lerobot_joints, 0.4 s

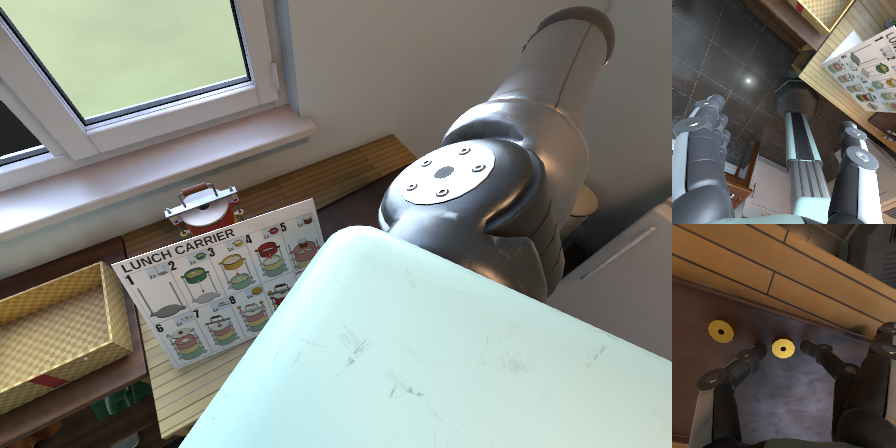R joints 55 97 -133 92 -13 2 -1, 99 -636 806, -1 0 -100, 8 100 0, 38, tips 0 -29 145, 23 101 131, 0 26 146, -23 101 130. L joints 148 32 -124 115 -72 43 -105, 453 176 1317, 0 0 -100, 0 -100 0, 126, tips 0 76 145, 23 -74 147, 0 -74 147, -23 -74 147. Torso joints 881. Base. Head -60 54. Camera 90 -66 1598, 29 -51 -81, -87 -50 0
{"right_j1.pos": 55.1, "right_j2.pos": 96.9, "right_j3.pos": -132.6, "right_j4.pos": 91.7, "right_j5.pos": -13.1, "right_j6.pos": 2.0, "right_j7.pos": -0.9, "right_grip.pos": 30, "right_thumb_x.pos": 0.0, "right_thumb_y.pos": -29.2, "right_thumb_z.pos": 144.8, "right_index_x.pos": 23.0, "right_index_y.pos": 101.1, "right_index_z.pos": 130.6, "right_middle_x.pos": 0.0, "right_middle_y.pos": 26.3, "right_middle_z.pos": 146.4, "right_ring_x.pos": -23.0, "right_ring_y.pos": 101.2, "right_ring_z.pos": 130.5, "left_j1.pos": 148.2, "left_j2.pos": 32.2, "left_j3.pos": -124.0, "left_j4.pos": 114.5, "left_j5.pos": -71.9, "left_j6.pos": 43.4, "left_j7.pos": -105.5, "left_grip.pos": 100, "left_thumb_x.pos": 0.0, "left_thumb_y.pos": 75.7, "left_thumb_z.pos": 144.9, "left_index_x.pos": 23.0, "left_index_y.pos": -74.0, "left_index_z.pos": 146.6, "left_middle_x.pos": 0.0, "left_middle_y.pos": -74.0, "left_middle_z.pos": 146.6, "left_ring_x.pos": -23.0, "left_ring_y.pos": -74.0, "left_ring_z.pos": 146.6, "t1.pos": 881.4, "forward.pos": 0.0, "left.pos": 0.0, "turn_left.pos": 0.0, "pan.pos": -59.9, "tilt.pos": 54.1}

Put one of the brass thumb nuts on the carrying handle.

{"right_j1.pos": 55.1, "right_j2.pos": 96.5, "right_j3.pos": -132.9, "right_j4.pos": 91.6, "right_j5.pos": -12.7, "right_j6.pos": 1.8, "right_j7.pos": -0.6, "right_grip.pos": 25, "right_thumb_x.pos": 0.0, "right_thumb_y.pos": -25.2, "right_thumb_z.pos": 144.8, "right_index_x.pos": 23.0, "right_index_y.pos": 102.1, "right_index_z.pos": 129.3, "right_middle_x.pos": 0.0, "right_middle_y.pos": 22.3, "right_middle_z.pos": 146.4, "right_ring_x.pos": -23.0, "right_ring_y.pos": 103.2, "right_ring_z.pos": 129.4, "left_j1.pos": 148.1, "left_j2.pos": 32.2, "left_j3.pos": -124.0, "left_j4.pos": 114.5, "left_j5.pos": -71.9, "left_j6.pos": 43.4, "left_j7.pos": -105.5, "left_grip.pos": 100, "left_thumb_x.pos": 0.0, "left_thumb_y.pos": 75.7, "left_thumb_z.pos": 144.9, "left_index_x.pos": 23.0, "left_index_y.pos": -74.0, "left_index_z.pos": 146.6, "left_middle_x.pos": 0.0, "left_middle_y.pos": -74.0, "left_middle_z.pos": 146.6, "left_ring_x.pos": -23.0, "left_ring_y.pos": -74.0, "left_ring_z.pos": 146.6, "t1.pos": 881.6, "forward.pos": -0.1, "left.pos": -0.1, "turn_left.pos": 0.0, "pan.pos": -59.9, "tilt.pos": 54.1}
